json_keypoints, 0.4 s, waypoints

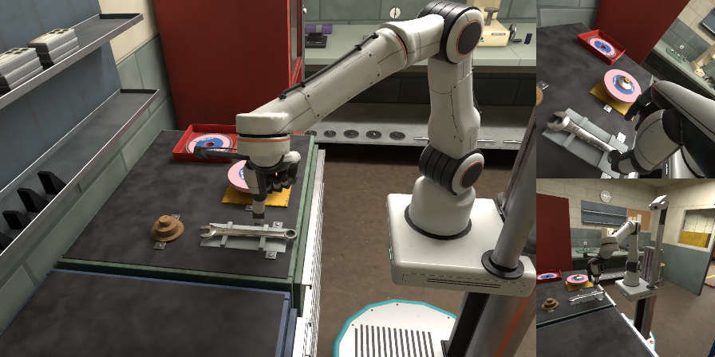R 500 199 95, 6 0 -100, 5 -100 0, 44, tips 23 22 176, 21 113 178, 9 62 105, -14 57 92, -30 54 83. Base. Camera 336 896 667, 17 -80 -57, -98 -17 -5
{"arm": {"points": [492.8, 198.5, 215.0, 498.5, 230.9, 95.3, 501.6, 166.8, 95.3], "thumb": [22.7, 21.8, 175.9], "index": [21.1, 112.9, 177.8], "middle": [8.9, 61.5, 104.6], "ring": [-13.8, 57.0, 91.7], "little": [-29.9, 54.1, 82.5]}, "base": [0.0, 0.0, 0.000]}

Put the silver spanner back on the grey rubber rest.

{"arm": {"points": [414.0, 164.9, 256.5, 439.5, 209.5, 143.0, 450.8, 144.2, 139.4], "thumb": [21.2, 20.1, 176.3], "index": [21.2, 112.8, 177.9], "middle": [8.9, 61.5, 104.7], "ring": [-13.9, 57.0, 93.4], "little": [-30.0, 54.9, 84.2]}, "base": [0.2, 0.0, 0.000]}
